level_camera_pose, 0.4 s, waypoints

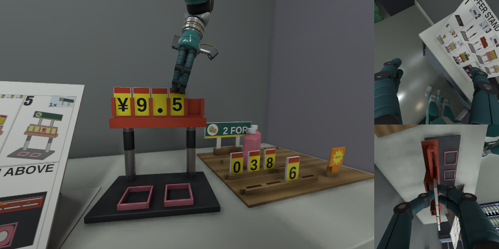R -24 -67 366, -25 97 -4, 9 -2 -100, 0, tips 0 -10 145, 12 7 147, -12 8 146. L -428 -151 -126, -37 86 34, 44 -17 88, 126, tips 0 75 145, 12 -74 147, -12 -74 147. Base. Head -46 6. Camera 225, 0 11 99, 100 0 0
R494483341475597496509498400000t500500500i500500500m500500500 L393462218463586534544483588126t500500500i500500500m500500500 B500500500 E500500

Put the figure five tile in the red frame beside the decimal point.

R494485342475597496509498400000t500512494i500490496m500491497 E501500
